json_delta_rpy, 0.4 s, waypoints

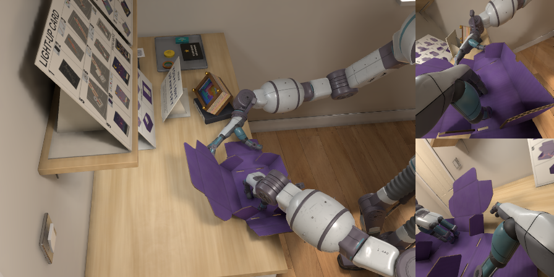R 689 -159 830, -22 84 -49, 97 25 1, 119, tips 21 -44 130, 30 160 130, 6 160 132. L 652 46 822, 0 0 -100, -24 97 0, 37, tips 22 -30 152, 30 -86 154, 5 -89 154. Base. Camera 945 945 2063, -9 -70 -71, -99 12 1

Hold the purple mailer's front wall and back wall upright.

{"right": {"position": {"x": -0.1, "y": 41.0, "z": -5.0}, "rotation": {"roll": -0.4, "pitch": 0.1, "yaw": 0.5}, "thumb": {"thumb_x": -0.2, "thumb_y": -0.3, "thumb_z": 0.2}, "index": {"index_x": -0.1, "index_y": -0.1, "index_z": 0.1}, "middle": {"middle_x": 0.1, "middle_y": 0.1, "middle_z": 0.0}}, "left": {"position": {"x": -0.6, "y": 2.6, "z": -14.9}, "rotation": {"roll": 0.1, "pitch": -0.1, "yaw": 0.2}, "grip": 0.36, "thumb": {"thumb_x": -0.1, "thumb_y": 3.5, "thumb_z": 1.7}, "index": {"index_x": -0.1, "index_y": -3.8, "index_z": 1.0}, "middle": {"middle_x": 0.0, "middle_y": -0.3, "middle_z": 0.1}}, "base": {"forward": -0.1, "left": 0.2, "turn_left": 0.0}}
